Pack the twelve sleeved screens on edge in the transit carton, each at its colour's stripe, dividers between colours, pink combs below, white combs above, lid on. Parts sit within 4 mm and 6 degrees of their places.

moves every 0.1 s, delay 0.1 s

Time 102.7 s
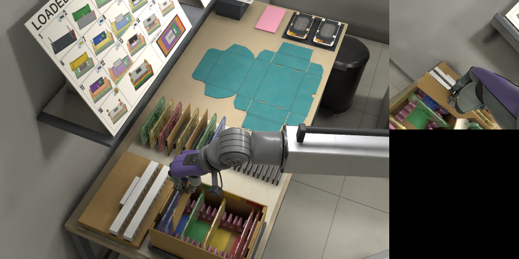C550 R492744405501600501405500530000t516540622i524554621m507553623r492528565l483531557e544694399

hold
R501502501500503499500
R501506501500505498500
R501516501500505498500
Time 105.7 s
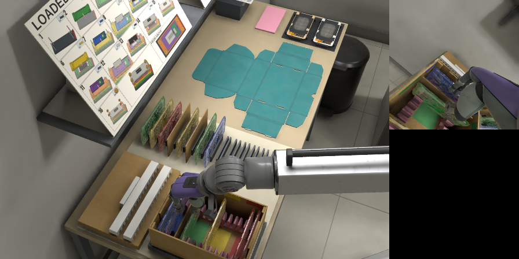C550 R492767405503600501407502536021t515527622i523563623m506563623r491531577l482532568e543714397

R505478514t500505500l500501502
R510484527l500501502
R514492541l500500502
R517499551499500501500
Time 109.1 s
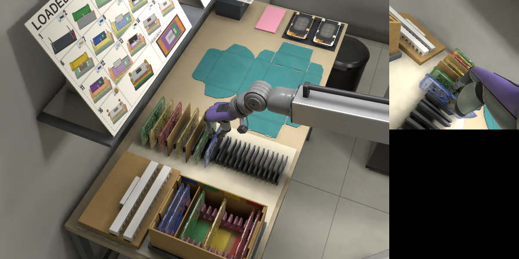C550 R513777475499600501407499536005t515537622i524557622m506557622r492531578l482532570e564722457

Rm499495498r500499496l502499496
R501494500r500499496l501500496
R501485500r500499496l501499496
R501475499r500499496l501499496
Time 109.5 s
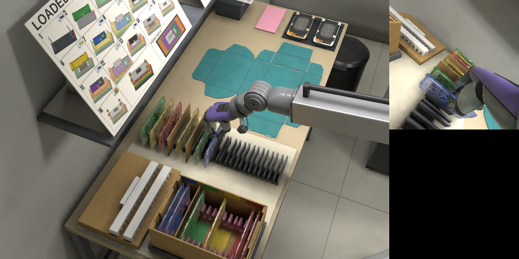C550 R513776475499600501407499536004t515538622i524557622m506557622r492530573l484531564e564722457

R501467498r500499496l501500496
R499462490r500499496
R495460479r500499496
R491459469r500500496l500500498
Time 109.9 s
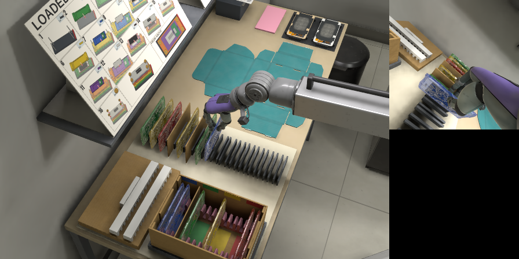C550 R513765473499600501407499536004t515538622i524557622m506557622r492529569l484531559e564712456

R490458463500499500500
R489460461500498500500
R487466458m500494497r500500497
R485476455499499500500
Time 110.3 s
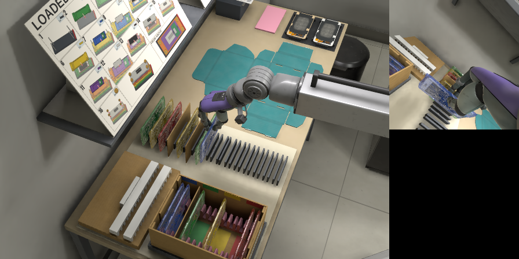C550 R509749460499600501406499535004t515538621i524557622m506557623r492529566l484531557e560699444

R483486452499499500500
R482494448
R480499446500498500500
R480501445
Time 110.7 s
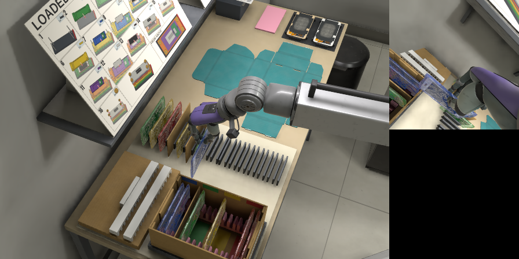C550 R502743441500600501406500533004t515538622i524557622m506557622r492528565l483531556e554693429

R479501446
R481500450499499500500
R483500455
R487500463500499501500
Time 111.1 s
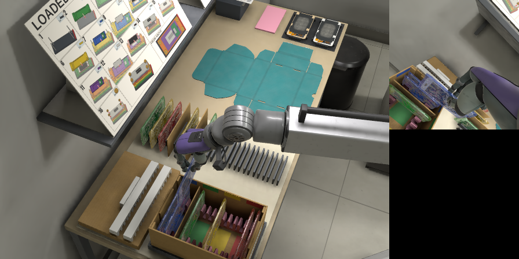C550 R493744419500600501405500532004t515538622i524557622m506557622r492528565l483531556e546694411

R491500471500499501500
R495499482
hold
hold
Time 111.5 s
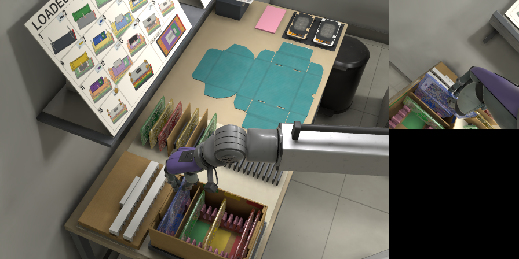C550 R489744407500600501405500531004t515538622i524557622m506557622r492528565l483531556e542694401

R501499500
hold
hold
R501501500500503499500
